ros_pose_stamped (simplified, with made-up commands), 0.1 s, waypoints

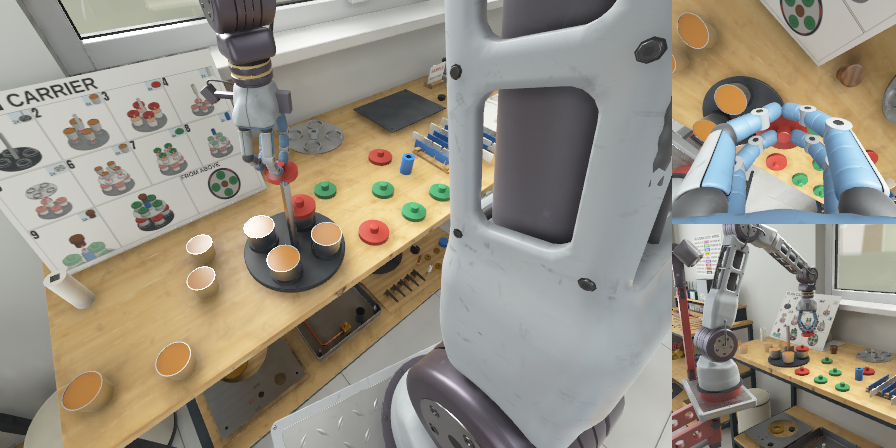R 765 93 135, 1 -1 -100, 84 -54 1, 0, tips 19 -9 144, 18 5 143, -18 14 146, -18 -15 146. Base. Camera 304 159 462, 62 -26 -74, -39 -92 0
pose: {position: {x: 0.7647, y: 0.0931, z: 0.1355}, orientation: {x: 0.877, y: 0.481, z: 0.000, w: 0.006}}
gripper: {position: 0.0000}
thumb: {thumb_x: 0.0188, thumb_y: -0.0093, thumb_z: 0.1442}
index: {index_x: 0.0184, index_y: 0.0051, index_z: 0.1434}
middle: {middle_x: -0.0184, middle_y: 0.0139, middle_z: 0.1457}
ring: {ring_x: -0.0184, ring_y: -0.0150, ring_z: 0.1460}
base: {forward: 0.0000, left: 0.0000, turn_left: 0.000}

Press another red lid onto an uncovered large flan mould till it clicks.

pose: {position: {x: 0.6989, y: 0.1466, z: 0.1323}, orientation: {x: 0.819, y: 0.574, z: 0.000, w: 0.001}}
gripper: {position: 0.0005}
thumb: {thumb_x: 0.0188, thumb_y: -0.0092, thumb_z: 0.1442}
index: {index_x: 0.0184, index_y: 0.0040, index_z: 0.1430}
middle: {middle_x: -0.0184, middle_y: 0.0052, middle_z: 0.1424}
ring: {ring_x: -0.0184, ring_y: -0.0064, ring_z: 0.1431}
base: {forward: 0.0000, left: 0.0001, turn_left: 0.000}
